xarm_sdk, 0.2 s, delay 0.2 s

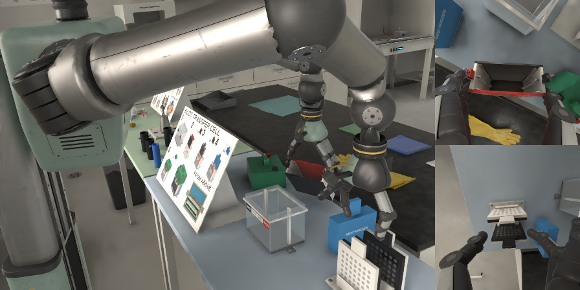R 584 -197 198, 0 1 -100, -28 96 1, 69, tips 0 -45 145, 23 103 129, 0 42 146, -23 103 129. L 617 180 148, -1 -2 -100, -67 74 -1, 117, tips 0 68 146, 23 -78 145, 0 -67 147, -23 -85 143. Base. Camera 232 -805 643, 10 92 -37, 99 -14 -7
right.set_servo_cartesian([584.5, -196.8, 198.3, 179.7, 0.1, -164.0])
right.set_gripper_position(468)
right.move_thumb(0.0, -45.0, 145.2)
right.move_index(23.0, 102.7, 128.9)
right.move_middle(0.0, 42.2, 146.3)
right.move_ring(-23.0, 102.7, 128.9)
left.set_servo_cartesian([617.4, 180.0, 147.6, -179.5, -1.2, -137.8])
left.set_gripper_position(792)
left.move_thumb(0.0, 68.5, 145.8)
left.move_index(23.0, -78.0, 144.8)
left.move_middle(0.0, -66.7, 146.8)
left.move_ring(-23.0, -84.6, 142.8)
base.move(0.0, 0.0, 0.0)

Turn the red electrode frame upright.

right.set_servo_cartesian([584.4, -197.2, 198.3, 179.7, 0.1, -164.0])
right.set_gripper_position(470)
right.move_thumb(0.0, -44.6, 145.2)
right.move_index(23.0, 102.8, 128.8)
right.move_middle(0.0, 42.6, 146.3)
right.move_ring(-23.0, 102.8, 128.8)
left.set_servo_cartesian([614.1, 198.1, 160.0, -178.0, -15.0, -126.3])
left.set_gripper_position(680)
left.move_thumb(0.0, 41.3, 148.9)
left.move_index(23.0, -77.7, 144.6)
left.move_middle(0.0, -24.7, 148.8)
left.move_ring(-23.0, -90.1, 139.1)
